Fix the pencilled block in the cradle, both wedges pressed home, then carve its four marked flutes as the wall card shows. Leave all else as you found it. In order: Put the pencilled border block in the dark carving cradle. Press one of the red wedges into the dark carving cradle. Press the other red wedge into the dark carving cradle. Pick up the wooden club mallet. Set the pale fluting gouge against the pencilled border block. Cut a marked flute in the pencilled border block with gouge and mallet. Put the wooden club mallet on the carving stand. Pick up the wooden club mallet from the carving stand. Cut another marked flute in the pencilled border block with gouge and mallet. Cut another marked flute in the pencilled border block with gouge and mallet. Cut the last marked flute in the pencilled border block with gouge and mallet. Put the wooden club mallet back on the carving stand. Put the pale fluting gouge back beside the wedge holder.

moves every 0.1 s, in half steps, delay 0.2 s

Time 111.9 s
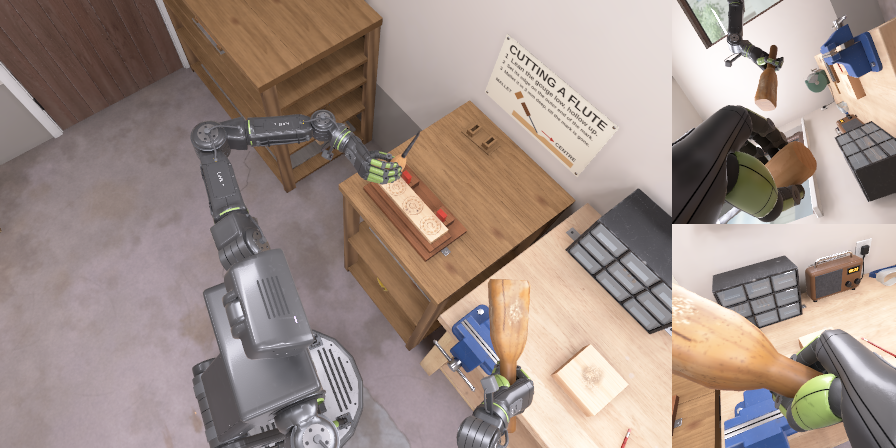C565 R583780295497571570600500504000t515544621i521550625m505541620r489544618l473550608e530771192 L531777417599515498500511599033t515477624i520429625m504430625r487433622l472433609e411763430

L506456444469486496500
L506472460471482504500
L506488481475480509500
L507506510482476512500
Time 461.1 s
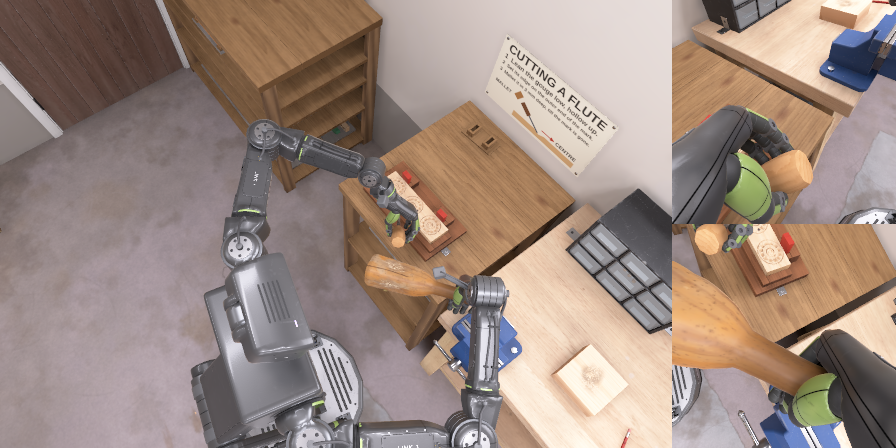C565 R564804334476591465534541584000t513552618i520540621m505535618r489544618l471548609e560770258 L536823388488584448401486500030t496477621i522434624m505430626r487427621l473429609e445768434

Lt514462487i498520492l500502500
hold
Rt506526485i497481488l496500500 Lt514463488i498519493m500513495r501505499l500502500
hold
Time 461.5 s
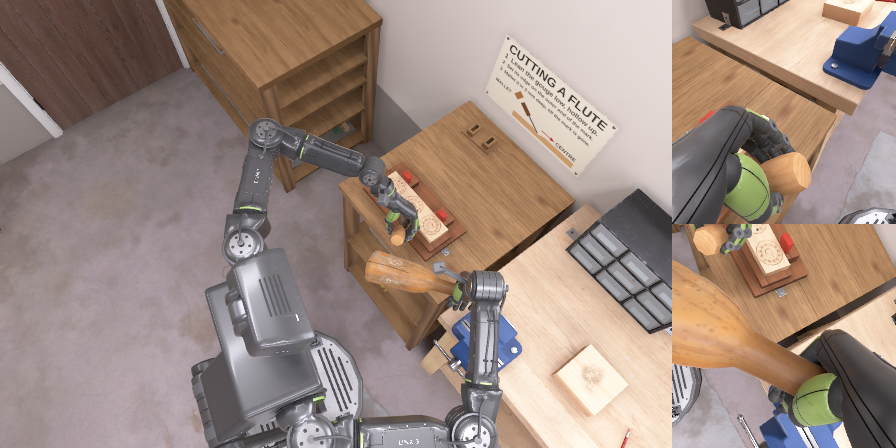C565 R564804336476590464535542584000t513552618i520540621m505535618r489544618l472547608e560770258 L536825389488584447401486499027t491475620i522436624m504430626r488425622l473431609e445768434

hold
R499496503t504527484i497479487l503499500 L501498502t514463488i498518493l501503500
hold
hold
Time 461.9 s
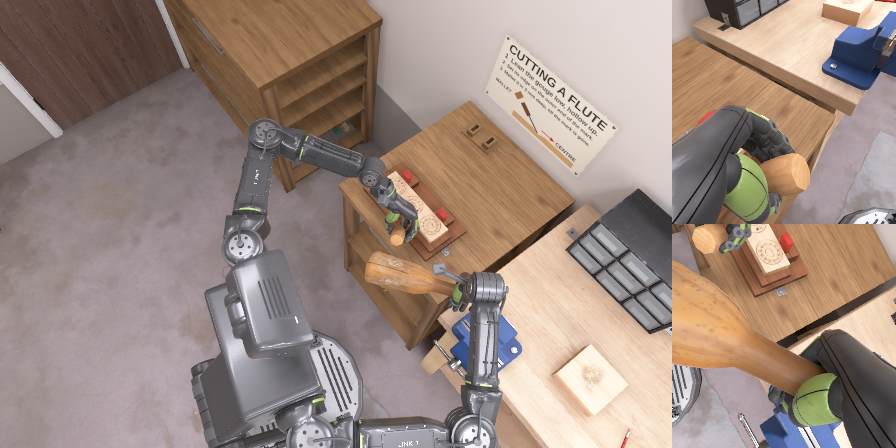C565 R564804335476590465535542584000t513552618i520540621m505535618r489544618l470549609e560770258 L536825389488584447401486499027t490475619i522436624m505431626r489425622l473431609e445768434

Ll502503499
Rt505526485i497478486l497500500
R497494499 L498496496
L494488494r501505499l501501500
Rt505526484i497478485l503499500 L492480493
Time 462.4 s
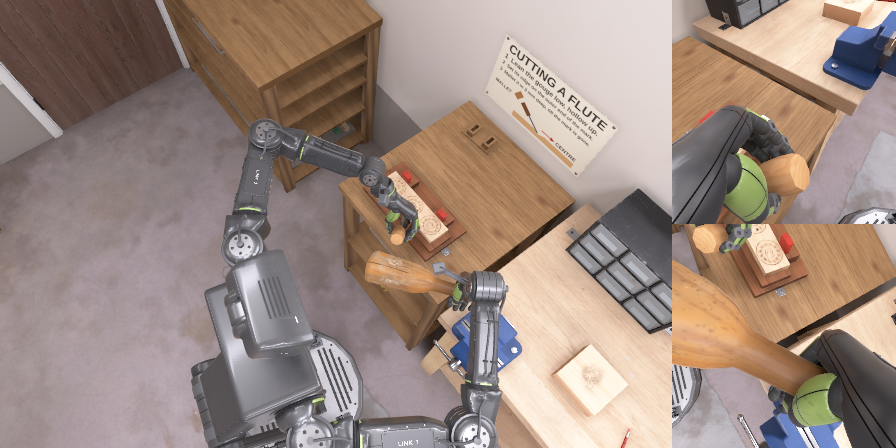C565 R564804336476590465535542584000t513552618i520541622m505535618r489544618l471548609e560770258 L536825389488584447401485499027t489475619i521436624m505431626r489425622l474432609e445768434

R498494496 L494470494
L498464496
Rt506526485i497481488l496500500 L502466499
L504476500t518465490i499514494r500505499l501502500
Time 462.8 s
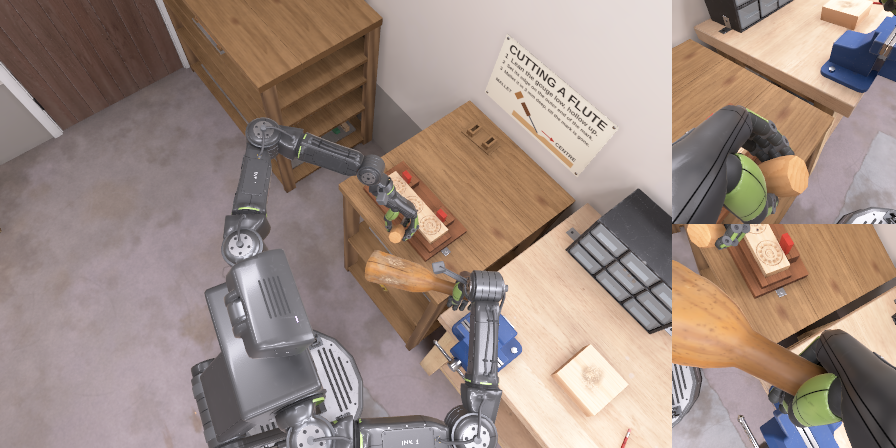C565 R564805336476590465535542584000t513552618i520540621m505535618r489544618l472547609e560770259 L535821389488584447401486499024t486474618i521438623m505431626r490424622l474430609e444767434

L503486501
Rt505526484i497479486l503498499
Li499513495l500502500
hold
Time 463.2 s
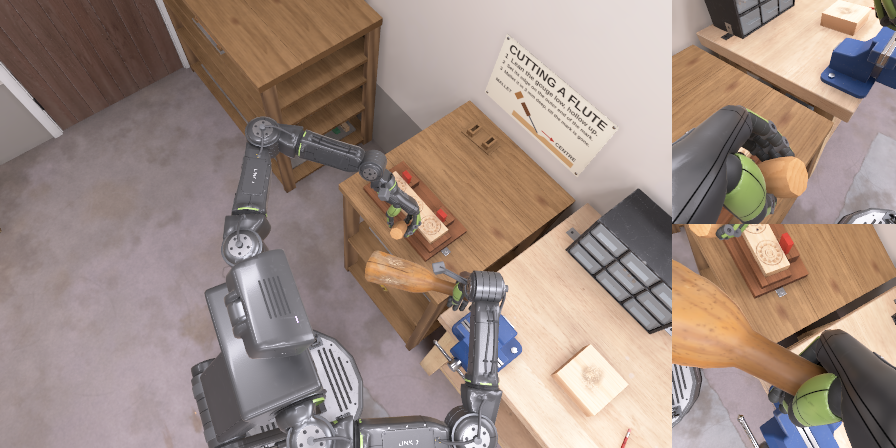C565 R564805336476590465535542584000t513552618i520540621m505535618r489544618l470549609e560770258 L536817389488584447401486500024t485474617i521439623m505431626r490424622l475429609e444766434

Rt506526485i497481488l497500500
hold
hold
Rt505526484i497479486l503499500 L499496494r501505499l499502500
hold
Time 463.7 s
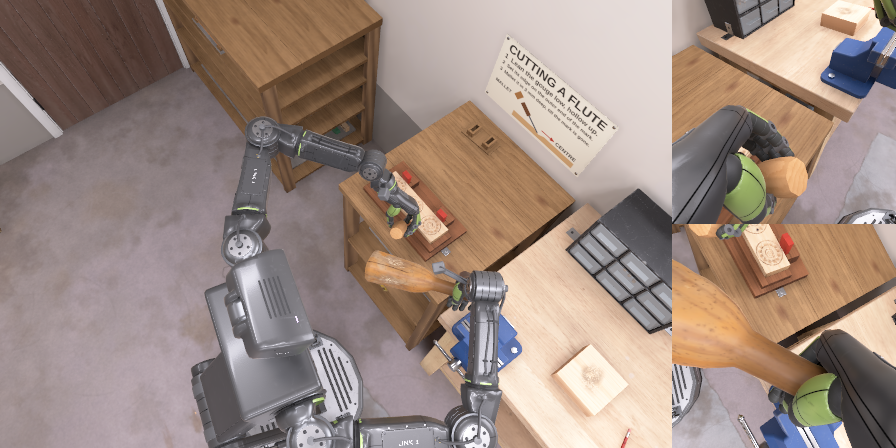C565 R564805336476590465535542584000t513552618i520540621m505535618r489544618l470549609e560770258 L536817389488584447401486500024t485474617i521439623m505431626r490424622l474428609e444766434

L498496496
Rt506526485i497481488l497500500
hold
L500494496
Rt505526484i497479486l503499500 L503486494502502499500
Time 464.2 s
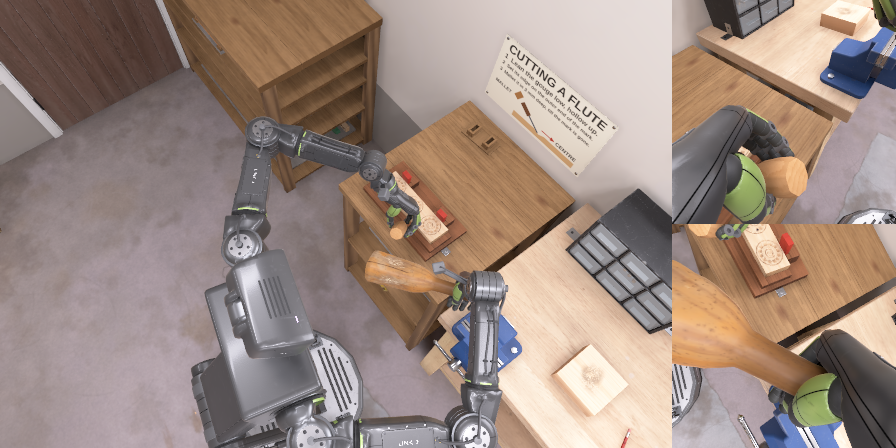C565 R564805336476590465535542584000t513552618i520540621m505535618r489544618l471547609e560770258 L536817389488584447401486500023t484474617i521439623m505431626r490424622l474428609e444766434

L509480488504504495500
L517478482510508493500
Rt506526485i497481488l496500500 L528486471515512490500i500513495m500512495r500504499l499503500e538488495
Re500494500 L539502463517516486500e553490492
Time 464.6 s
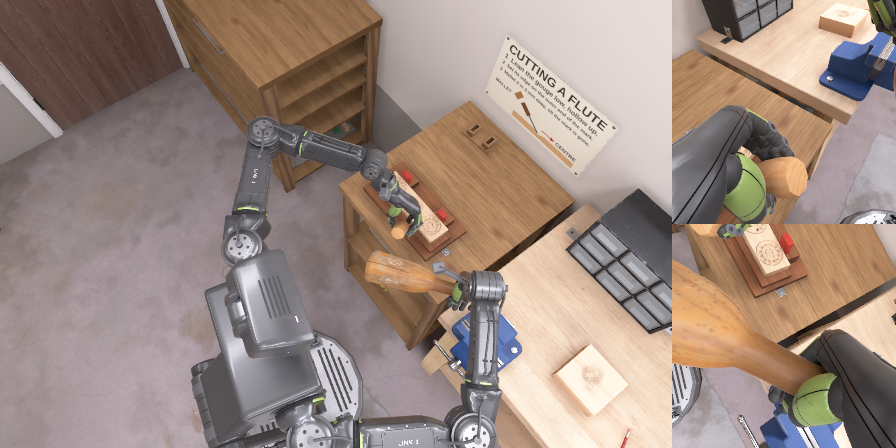C565 R564805336476590465535542584000t513552618i520540621m505535618r489544618l472548609e560770258 L537815388489585448401487501023t484474617i521439623m505431626r490424622l474428609e445766434

L548518454520518482500e562496489
Rt505526484i497479486l503498499 L550532450524520480500e569502485
L551540447524522478500e569504481
L552542449524522478500
